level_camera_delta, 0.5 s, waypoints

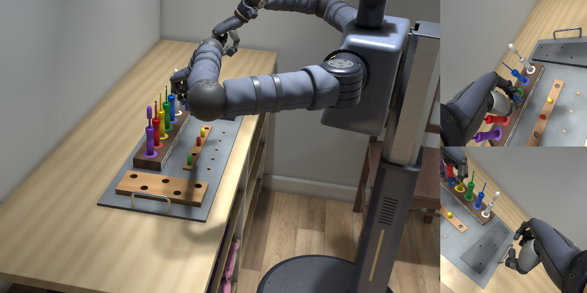R 40 627 1745, 0 100 0, -100 0 -2, 11, tips 17 28 106, 18 66 108, 6 44 74, -10 40 66, -21 39 59. L -67 692 1484, 0 100 -1, 71 -1 -70, 7, tips 15 -36 124, 24 -57 126, 6 -59 126, -10 -42 59, -22 -41 54. Base. Camera 854, 2 50 87, 100 -5 0

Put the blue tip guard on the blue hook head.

R500500500500500500501t500499500i500500500m500500500r500500500l501500499 L457426570501500500493t501495499i499504499m500503499r500500500l501501501
